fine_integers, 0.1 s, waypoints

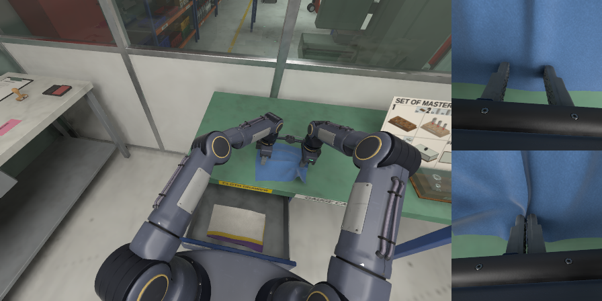R 624 -250 863, 0 -1 -100, 100 -1 0, 2. L 624 -68 866, -1 -1 -100, -100 1 1, 44. Base. Head 10 50. Camera 50 12 1586, 63 11 -77, 17 -98 0
62406,-24965,86342,22274,22054,-14,234,62443,-6836,86613,22051,-22252,-16,4412,0,0,0,1741,8728

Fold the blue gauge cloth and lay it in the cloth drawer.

62330,-24929,85874,22287,22088,-10,338,62448,-6833,86613,22020,-22452,-40,4412,-1,-6,-2,1691,8770
